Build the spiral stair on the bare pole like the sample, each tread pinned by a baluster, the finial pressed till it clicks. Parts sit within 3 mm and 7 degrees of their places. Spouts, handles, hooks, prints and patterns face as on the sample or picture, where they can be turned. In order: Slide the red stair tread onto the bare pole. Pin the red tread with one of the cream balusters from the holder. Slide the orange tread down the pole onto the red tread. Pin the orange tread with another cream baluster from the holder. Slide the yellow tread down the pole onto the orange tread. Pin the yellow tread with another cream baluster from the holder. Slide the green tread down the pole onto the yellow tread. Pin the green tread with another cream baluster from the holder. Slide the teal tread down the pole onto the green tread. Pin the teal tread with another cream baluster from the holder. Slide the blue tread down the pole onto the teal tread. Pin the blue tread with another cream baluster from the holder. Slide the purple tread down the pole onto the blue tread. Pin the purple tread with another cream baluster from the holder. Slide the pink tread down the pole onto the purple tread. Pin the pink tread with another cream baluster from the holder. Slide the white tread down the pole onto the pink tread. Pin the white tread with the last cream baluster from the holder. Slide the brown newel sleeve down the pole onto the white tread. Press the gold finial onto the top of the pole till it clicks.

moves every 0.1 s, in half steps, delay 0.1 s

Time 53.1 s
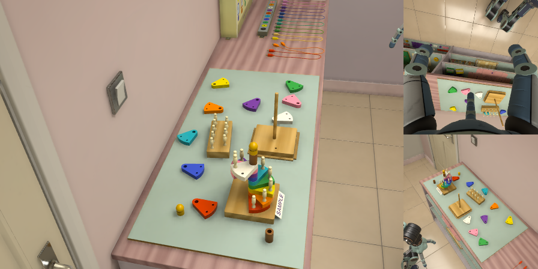C538 R674672583500600499444499417142t500418647i571541647m429541647e709603505

hold
R500494500
R500480500e503482500
R500464500e503464500
R500454500e504456501
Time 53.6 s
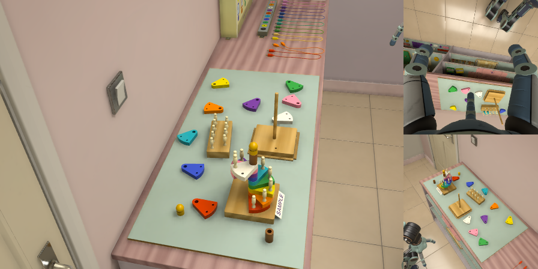C538 R674669583500600499444499417142t500418647i571541647m429541647e709601505

R500450500e503458500
R500454500e502462501
R500464500e502462501
R499482502e500468503
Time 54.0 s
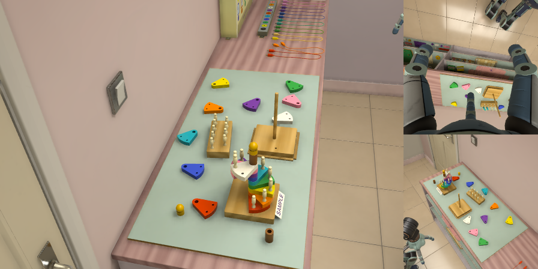C538 R674659583500600499444499417142t500418647i571541647m429541647e710592505

hold
R500502500
hold
hold
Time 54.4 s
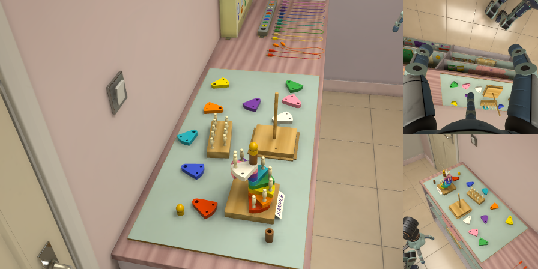C538 R674658584500600499444499417142t500418647i571541647m429541647e710588506

R500498500
B500500502
B502499506
B503498511
B505497517
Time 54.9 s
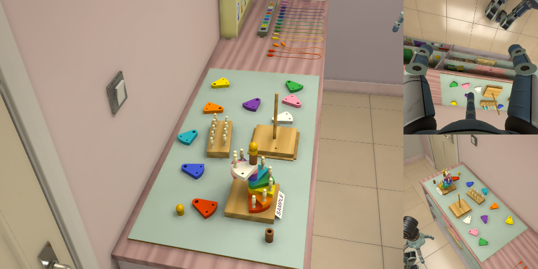C538 R673657583500600499445499417142t500418647i571541647m429541647e710588506

B506497523
B508496529
B509495534
B511494540
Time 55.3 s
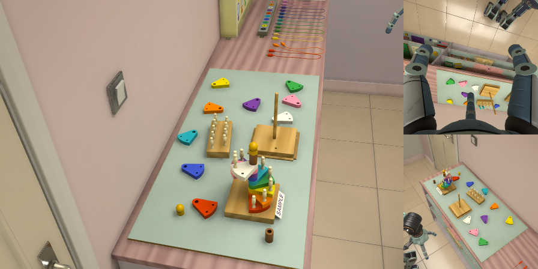C538 R667658583500600499449499414142t500418647i571541647m429541647e708588508

B512493545
B514493550
B515493553
B516492558
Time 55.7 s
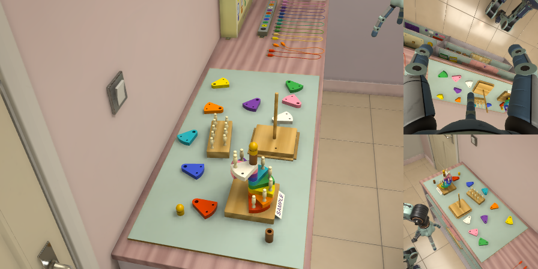C538 R652657580500600499463499407142t500418647i571541647m429541647e703588511

B517491563
B518491566
B519491568
B521490573
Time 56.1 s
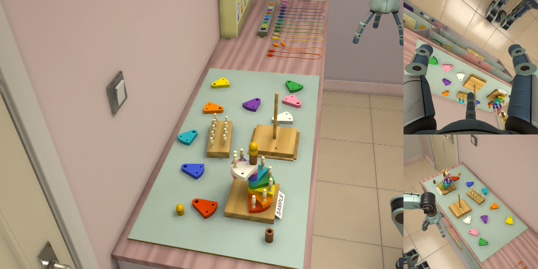C538 R633658573500600499480499402142t500418647i571541647m429541647e696588515

B521489577
B522489579
B522489580
B523489581
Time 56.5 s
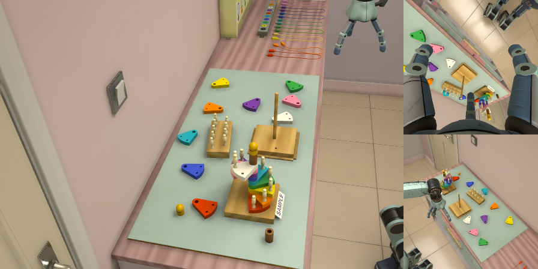C538 R611658560501600499504499400142t500418647i571541647m429541647e686588518

B524489584
B523489584
B524489586
B524489586
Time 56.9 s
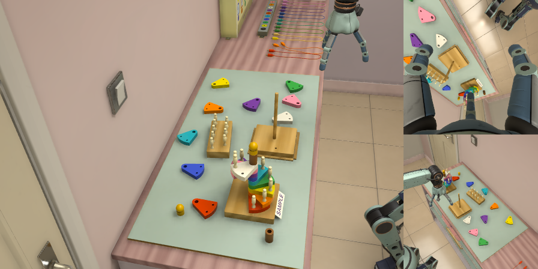C538 R592658540501600500528499404142t500418647i571541647m429541647e675588518

B524489585
B523489585
B523489582
B523489582
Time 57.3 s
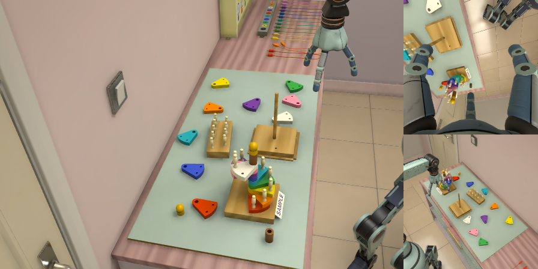C538 R578658515501600500552499415142t500418647i571541647m429541647e664588516

B522489579
B522489579
B521490577
B520491572
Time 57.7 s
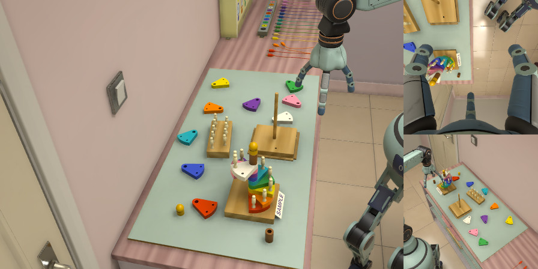C538 R572657489501600500572500430142t500418647i571541647m429541647e655588511

B519491570
B518491565
B517491562
B516491558
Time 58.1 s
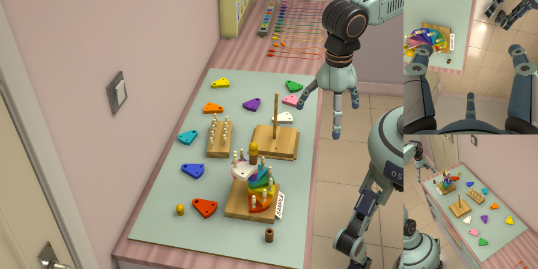C538 R571657469501600500583500445142t500418647i571541647m429541647e648588505

B515492554
B513493548
B512494544
B511495539
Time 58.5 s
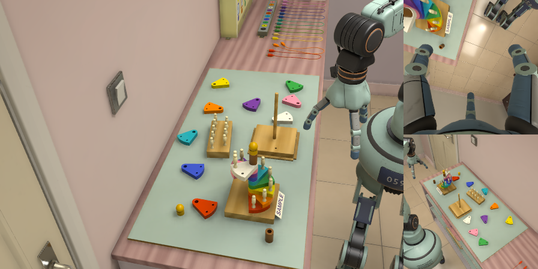C538 R574658448501600500592499461142t500418647i571541647m429541647e644588499

B509495534
B507496528
B506497522
B505497517
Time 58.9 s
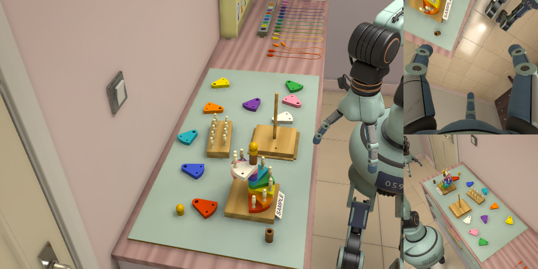C538 R578658437501600500596499471142t500418647i571541647m429541647e641588495

B503498511
B501499505
hold
hold
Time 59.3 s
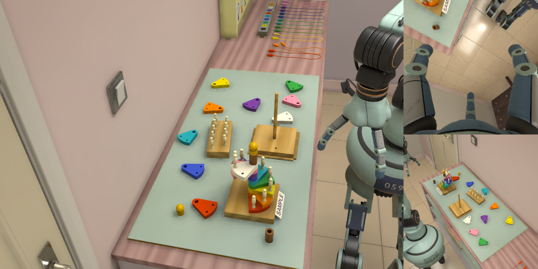C538 R579658434501600500597499475142t500418647i571541647m429541647e640588494

hold
R484506497500508500500t500502500i498499500m502499500
R468512494500520500500t500512500i490494500m510494500
R444524492500538500500i490494500m510494500
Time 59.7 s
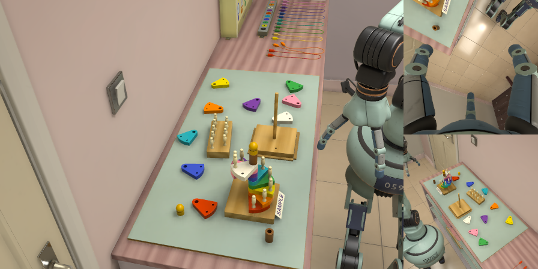C538 R578658434501600500596499473142t500419647i570541647m430541647e640588493

R422532490500554500500t500510499i491495499m509495499
R407540487500572500500t500507499i491495499m509495499
R395548488500588500500t500506500i490495500m510495500
R391550490499594502500t500505500i489494500m511494500
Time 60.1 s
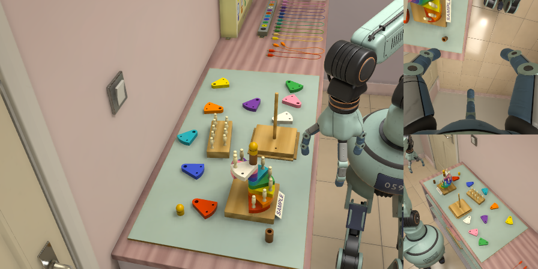C538 R565663432501600500583499444120t500432646i559534647m441534647e628593485

R393552494500594503500t500506500i489494500m511494500
R393554497500596503500t500507500i490494500m510494500
R393556499499598502500t500508500i490494500m510494500
R397558502499598502500t500509500i490494500m510494500
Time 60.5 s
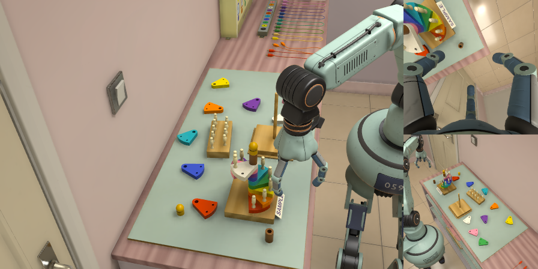C538 R539676429501600501518500402093t500440646i545526646m455526646e610603477

R397562505499598502500t500509500i490494500m510494500
R399564512499596502500t500509500i490494500m510494500
R402566517500596503500t500512500i496497500m504497500
R408568522500596503500t500512500i496497500m504497500
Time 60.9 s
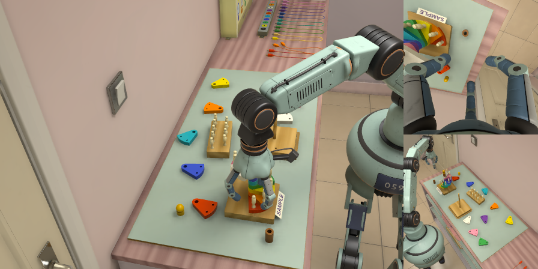C538 R516689430501600500447501415067t500451646i533519647m467519647e591620473

R412574530499598502500t500512500
R421576541499594502500t500502500i494497499m506497499
R432580553499596502500t500509497i484491495m516491495
R447580563500594503500t500504499i496498499m504498499
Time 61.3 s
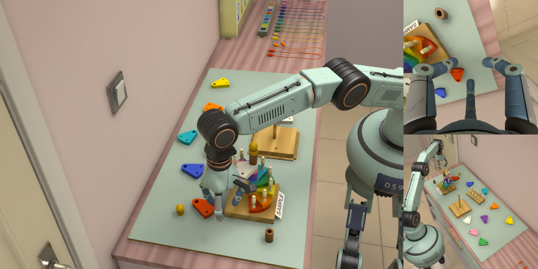C538 R497705437501600500404501472052t500465647i529516646m471516646e575641474

R464578571500590503500t500510498i492496497m508496497
R482572574499580502500t500498502i508505503m492505503
R498558571500564500500
R506540555500544500500
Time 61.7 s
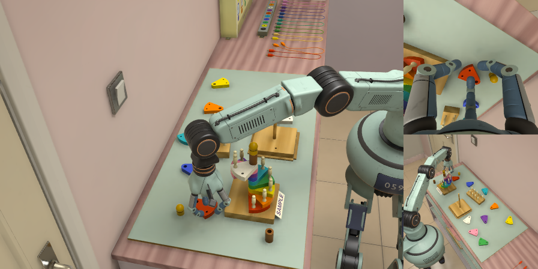C538 R489722452501600500407501538035t500471645i521512644m479512644e570646480

R506524534500526500500
R504510517
hold
R500500500502500501500
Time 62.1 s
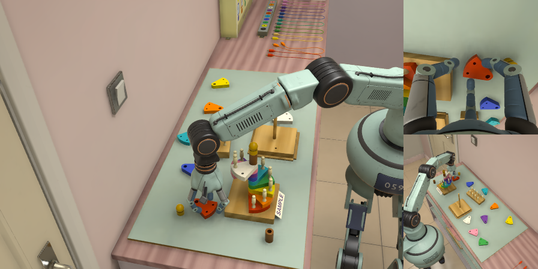C538 R490728461501600500419501558049t500467647i528516647m472516647e570643483

hold
hold
Rt500510500i511506500m489506500
hold
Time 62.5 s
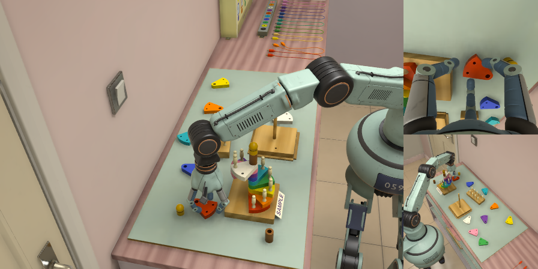C538 R490728461500600500419500559049t500467647i528516647m472516647e570642483

Ri511506500m489506500
Ri507504500m493504500
hold
hold
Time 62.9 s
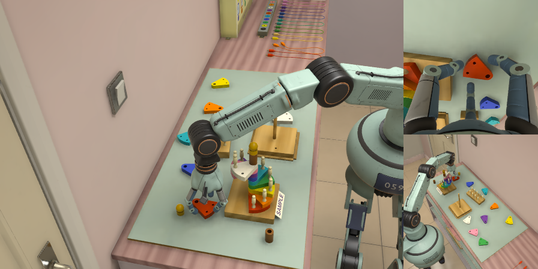C538 R490728461500600500419500558061t500477647i540523647m460523647e570642483

hold
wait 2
R506502508
R513506513498500499500
R509510511
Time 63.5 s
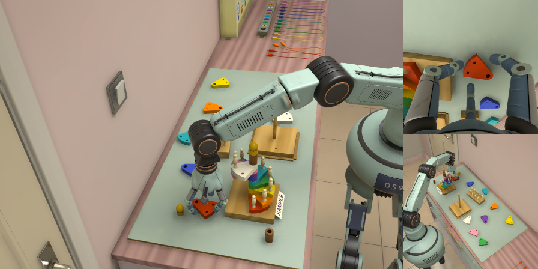C538 R490728461500600500419500558063t500477647i541524647m458524647e570641483

R502514504
R499518502
R500520500
R500518500
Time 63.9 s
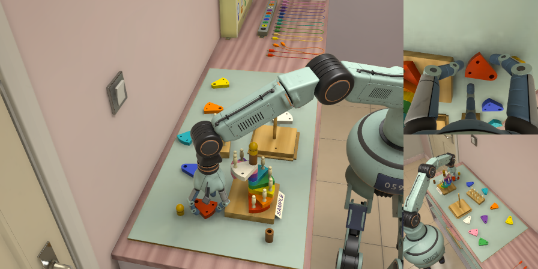C538 R492731463501600500419501558063t500477647i541524647m458524647e570641484

R500514500
R500510500
R500506500
R500502500
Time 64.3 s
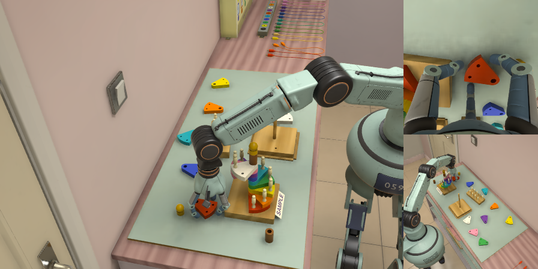C538 R492735463501600500419501558063t500477647i541524647m458524647e570642484

hold
hold
Rt500505500i496497500m504497500
hold
Rt500505500i496497500m504498500
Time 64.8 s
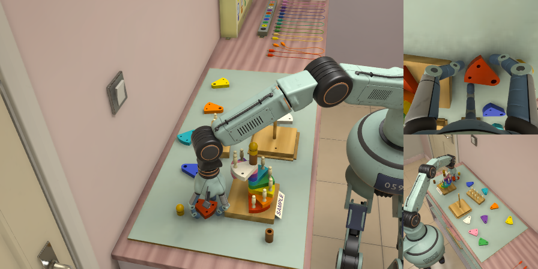C538 R492735463501600500419501558062t500478647i541524647m459524647e570643484

Rt500505500i495498500m505498500
Rt500505500i495498500m505498500
Rt500506500i495497500m505497500
Rt500506500i495497500m505497500
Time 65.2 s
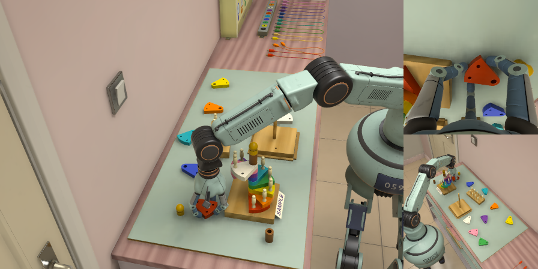C538 R492735463501600500419501558048t500485647i535520647m465520647e570643484

Rt500505498i494496498m506496498
Rt500513492i481489493m519489493
Rt500521486i469482486m530482486
Rt500524484i466481483m534481483
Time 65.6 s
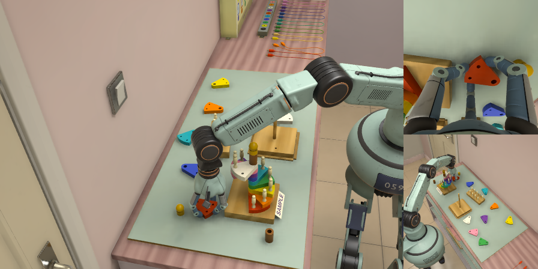C538 R492735463501600500419501558043t500488646i533519647m467519647e570643484

Rt500523485m533481484
Rt500522486
hold
Ri467481484
R500498500
R500484500
R499464502500502500500
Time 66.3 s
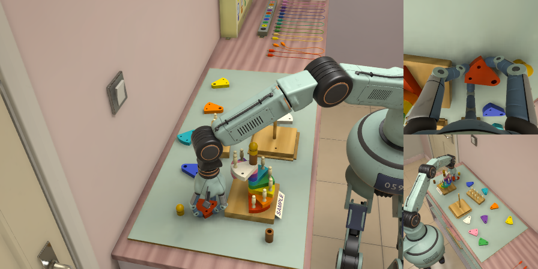C538 R492735463501600500419501558042t500489645i533519646m467519646e570642484

R499438507500510500500
R499418517502520501500
R497402534502528501500
R499396551500536500500
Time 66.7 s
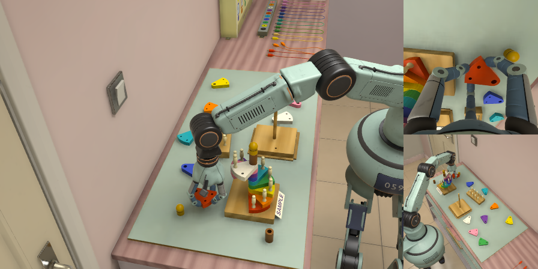C538 R491723464500600500423500564042t500489645i533519646m467519646e572637485

R506402568500540500500
R515410578502540501500
R535422579502538501500
R555430577502538501500m534482484
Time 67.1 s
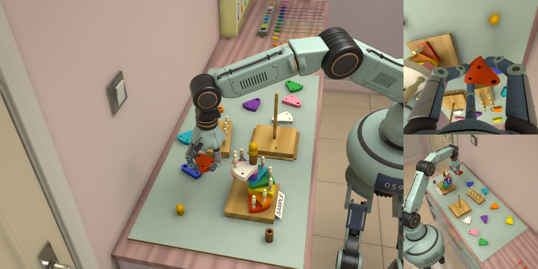C538 R492701478499600500445499583042t500489645i533519646m467519646e577625492

R572442573501536498500
R583448572501530498500
R590456567501518498500
R595462564501508498500
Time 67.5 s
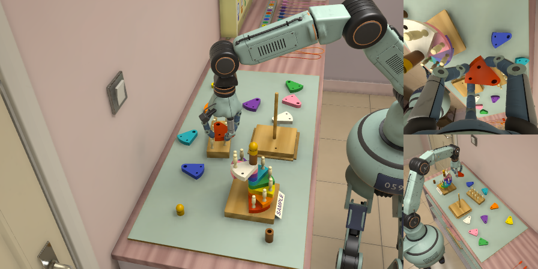C538 R507688495499600501469499595042t500489645i533519646m468520646e592607498

R598466564
R598470564t500521487i466482484
R601474566
R598478564
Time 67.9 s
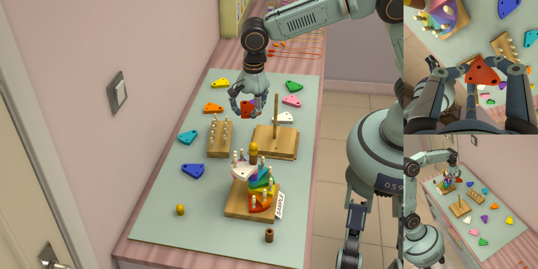C538 R528680509499600501472499596042t500489645i533519646m468520646e612594502

R590486560
R577496554
R555504541
R537508528
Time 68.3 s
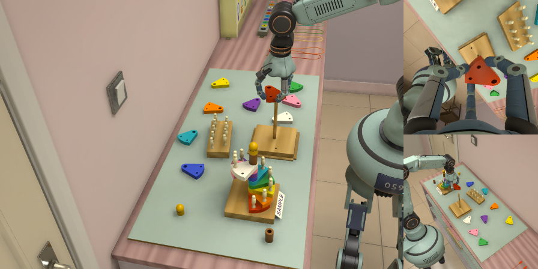C538 R547677522499600501472499596042t500489645i533519646m468520646e628589503

R518506513i465483484
hold
hold
hold
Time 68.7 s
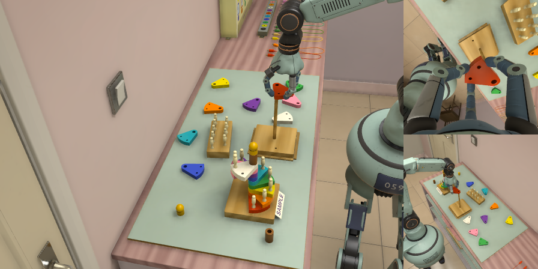C538 R553678526499600501472499596042t500489645i533520646m467519646e632588503

R500510500503500500500
R500518500504502501500
R500520500
R500518500
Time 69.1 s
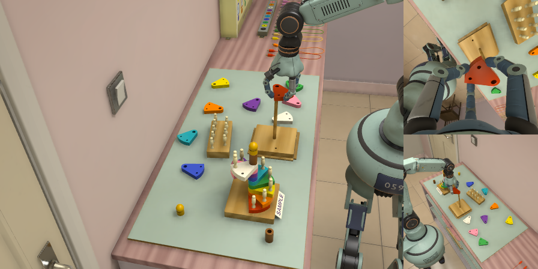C538 R552680526499600503473497596042t500489645i532520646m467519646e631588502

R500516500
R500518500
R500530500
R499544502
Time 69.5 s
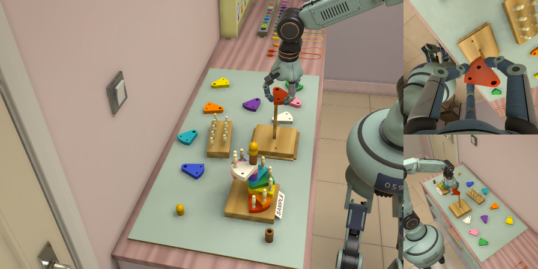C538 R553684526499600503473497596042t500489645i532520646m467519646e630588503

R499558502
R500572500m535484484
R500578500
R499578502
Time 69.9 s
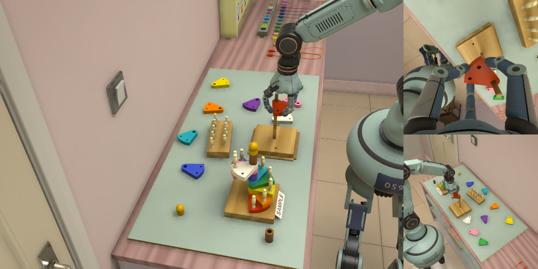C538 R553697526499600503473497596042t500489645i532520646m467519646e624590503

R500578500
R502578501
R502576501
R500572500
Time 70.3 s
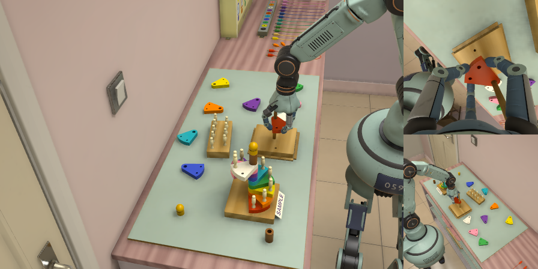C538 R553714526499600503473497596042t500489645i533520646m467519646e614593505

R500560500500498500500
R502544501
R502530501499498502500
R500518500
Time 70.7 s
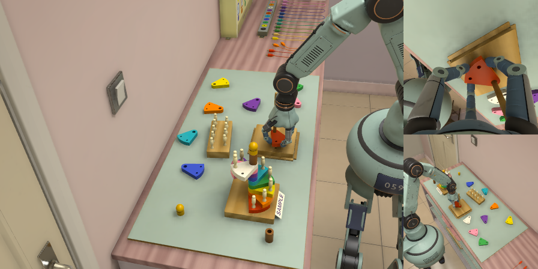C538 R553727526500600503472497596042t500489645i533520646m467519646e605597506

R500508500
hold
hold
Rt500503497i486493496m515494496
Rt500489499i512507500m489507500
